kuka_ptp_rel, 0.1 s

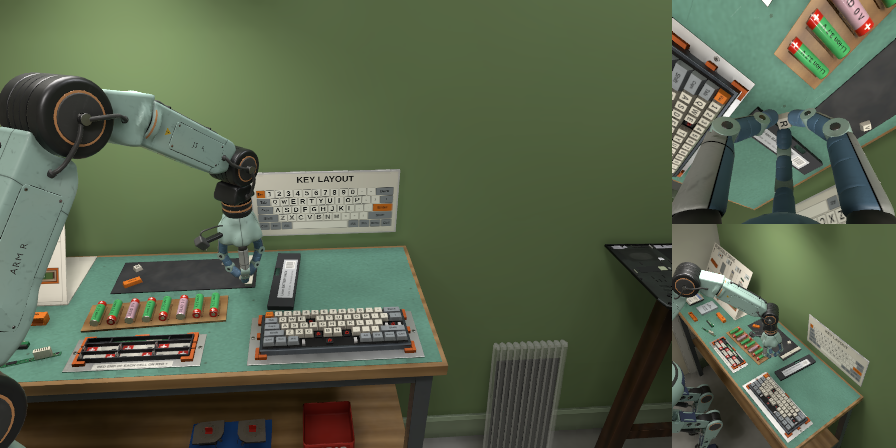R joints 23 24 93 5 53 -50, 463 -194 88, 0 1 -100, 91 41 0, 14, tips 0 -16 146, 12 7 147, -13 7 147. Torso joints 180. Base. Camera -372 -505 716, 86 11 -50, 14 -99 1

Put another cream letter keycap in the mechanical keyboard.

PTP_REL {A1 1.62, A2 0.29, A3 -0.25, A4 -0.08, A5 0.13, A6 5.75}
GRIP(0.0)
